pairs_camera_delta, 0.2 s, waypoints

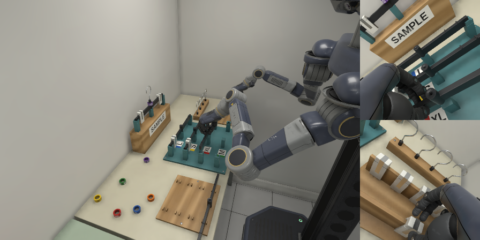R 349 -107 1339, 4 85 52, -94 -15 32, 24, tips 15 27 124, 24 66 125, 6 66 126, -10 40 66, -21 39 60. L 135 58 1030, 3 84 54, 94 15 -29, 4, tips 15 -37 124, 25 -55 125, 6 -56 125, -10 -43 56, -22 -42 51. Base. Camera 698, -3 -85 -52

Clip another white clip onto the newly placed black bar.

R: position x=+0 y=+7 z=+4 rotation rx=+0.3 ry=+0.0 rz=-0.1 grip=-23 thumb thumb_x=+0 thumb_y=+5 thumb_z=+0 index index_x=+0 index_y=-6 index_z=+0 middle middle_x=+0 middle_y=-9 middle_z=+0 ring ring_x=+0 ring_y=+0 ring_z=-1 little little_x=+0 little_y=+0 little_z=+0 | L: position x=+1 y=+14 z=+8 grip=-4 thumb thumb_x=+3 thumb_y=-19 thumb_z=-7 index index_x=-3 index_y=+11 index_z=-5 middle middle_x=+0 middle_y=+9 middle_z=-4 ring ring_x=+0 ring_y=-1 ring_z=+0 little little_x=+0 little_y=+0 little_z=+0 | base forward=+0 left=+0 turn_left=+0.0
